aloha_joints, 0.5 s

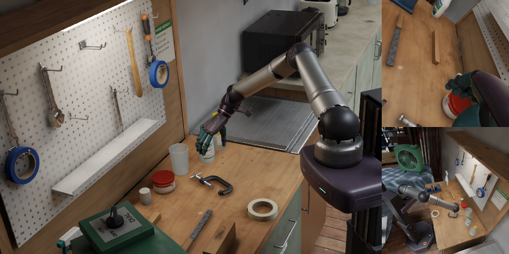R joints 98 74 37 64 9 55 -115, 293 -527 181, 14 -5 -99, 91 40 11, 96, tips 15 -10 123, 21 104 125, 4 104 126, -12 105 122, -27 100 105. Torso joints 942. Camera 785 1158 1213, -21 -86 -47, -96 28 -9
[1.715, 1.292, 0.644, 1.120, 0.153, 0.966, -2.004, 1.00, 0.015, -0.010, 0.123, 0.021, 0.104, 0.125, 0.004, 0.104, 0.126, -0.012, 0.105, 0.122, -0.027, 0.100, 0.105, 0.942]

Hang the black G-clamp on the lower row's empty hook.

[1.637, 1.479, 0.560, 0.929, 0.124, 1.005, -1.958, 1.00, 0.015, -0.010, 0.123, 0.021, 0.104, 0.125, 0.004, 0.104, 0.125, -0.012, 0.104, 0.121, -0.028, 0.103, 0.103, 0.942]
